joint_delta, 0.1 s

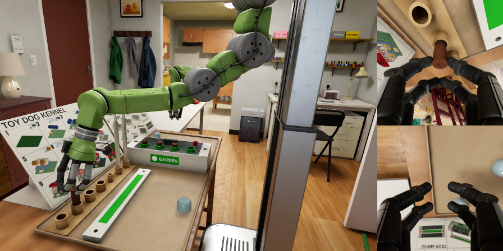R joints 12 -23 68 48 143 112 42, 458 -274 127, 0 0 -100, 0 100 0, 24, tips 18 -20 146, 18 20 147, -18 20 147, -18 -20 146. L joints 27 2 40 44 9 -79 -32, 528 488 95, 20 34 -92, -86 51 0, 18, tips 19 16 146, 18 -17 146, -18 -7 143, -18 7 143. Torso joints 827. Base. Camera 82 923 453, 23 -93 -29, -97 -25 3

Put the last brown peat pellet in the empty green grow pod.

R500500500500500500500501t500501500i500500500m500500500r500500500 L497472539524519455511485t500490496i500514495m500502499r500498499 B500500500
